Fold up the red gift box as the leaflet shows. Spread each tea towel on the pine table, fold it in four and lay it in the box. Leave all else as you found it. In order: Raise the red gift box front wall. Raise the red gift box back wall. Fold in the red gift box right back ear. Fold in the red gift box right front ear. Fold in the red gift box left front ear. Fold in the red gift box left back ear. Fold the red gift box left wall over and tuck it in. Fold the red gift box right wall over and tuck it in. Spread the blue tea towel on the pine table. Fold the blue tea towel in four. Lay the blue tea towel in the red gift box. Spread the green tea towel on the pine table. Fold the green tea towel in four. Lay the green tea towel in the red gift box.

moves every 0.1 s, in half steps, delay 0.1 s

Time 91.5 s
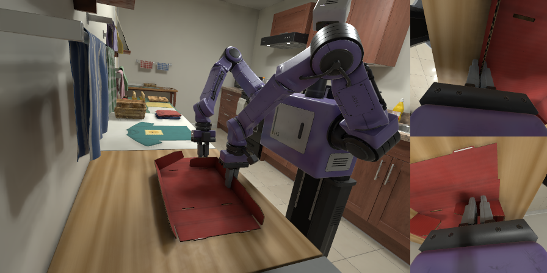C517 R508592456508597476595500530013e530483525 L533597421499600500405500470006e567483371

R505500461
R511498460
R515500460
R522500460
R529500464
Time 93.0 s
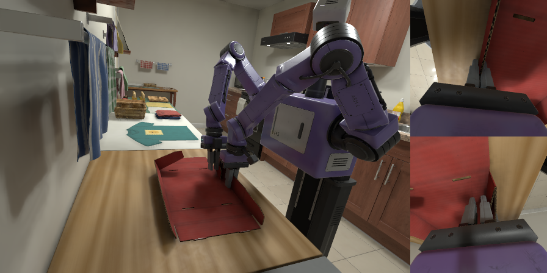C517 R518592441508597475595500530013e530479512 L533597421499600500405500470006e567483371

R451498531
R451500541
R461500549
R470500552
R482500552
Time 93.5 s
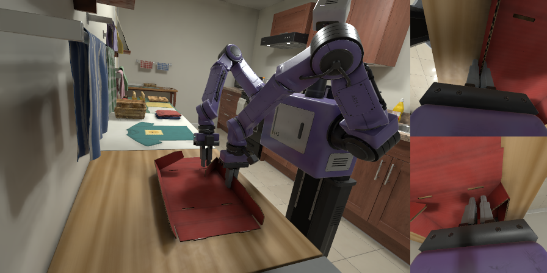C517 R510591448508596475595500530013e529482521 L533597421499600500405500470006e567483370

R490500555
R497500555
R502500553e518504551
R504500540
hold
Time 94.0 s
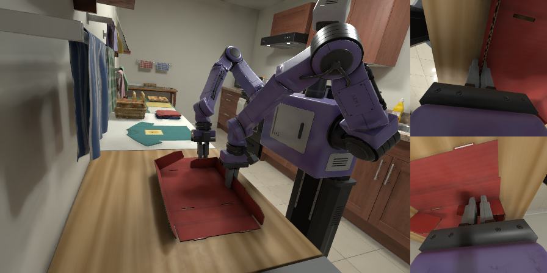C517 R508591459508596475596500530013e532483531 L533597421499600500405500470006e567483371

hold
hold
hold
R500486500502500501500
R500472500504500500500
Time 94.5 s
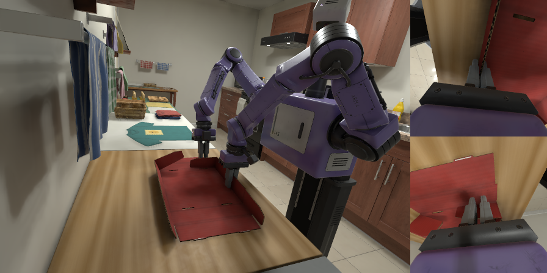C517 R508591461508597475595500530013e533483531 L533597421499600500405500470006e566483371

R498456496506500501500
R495446492508500502500
R493440484508500502500
R492438474508500502508
R489442460511500502500
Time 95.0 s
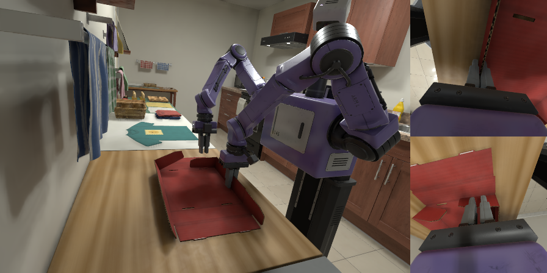C517 R508580459506598480596500530018e537478530 L533597421499600500405499470006e566483371

R487446449511500502518
R482460437511500502500
R480474429510500504516
R479496424510500504500
R479516424510500504515
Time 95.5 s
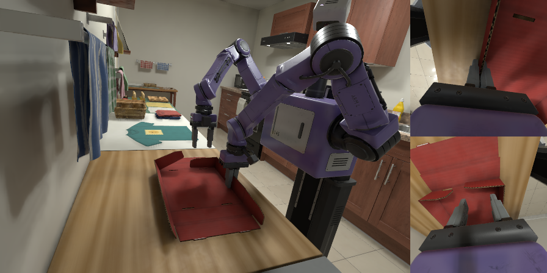C517 R504572447504599488596500530052e537474516 L533597421499600500405499470006e566483371

R480536429510500504500
R481550439510500504516
R484558450510500504500
R485564463510500504507
R488564474507500504500
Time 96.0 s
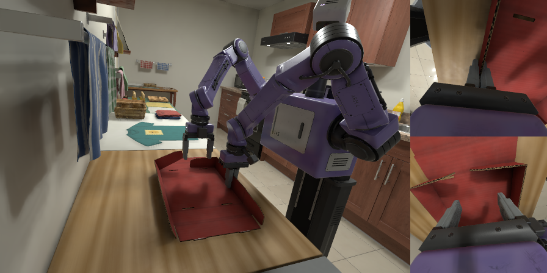C517 R501582434502600495596499530090e531478498 L533597421499600500405500470006e566483371

R490562482507500504500
R491556488505500503500
R493550493505500503500
R496540495503500502500
R498530499
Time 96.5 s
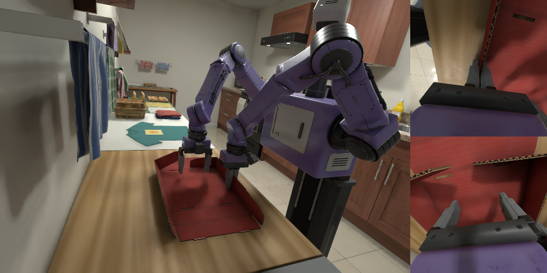C517 R499593431500600500596500530090e528483488 L533597421500600500405500470006e566483371

R500522500
R500520500
R500518500
R500518500
R500514500
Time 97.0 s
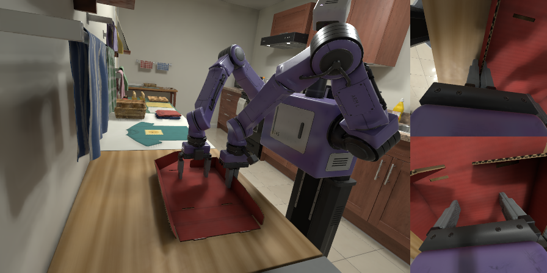C517 R499597431500600500596500530090e527485487 L533597421499600500405499470006e566483371

hold
hold
hold
L500500500501500498512
L503498499501500498540
R500512500 L506490499
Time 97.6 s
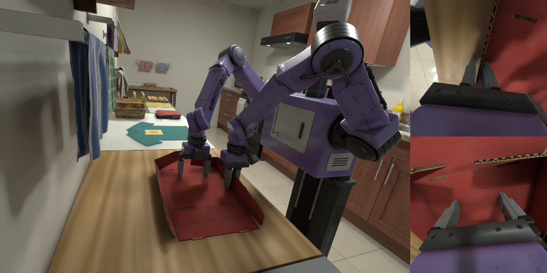C517 R499597431500600500596500530089e527485487 L534597421499600500405500470046e566483371

L513480498501502498500
L515462498503502499500
L515448495506502499500
L516440486508500498500
L515440476509500496500
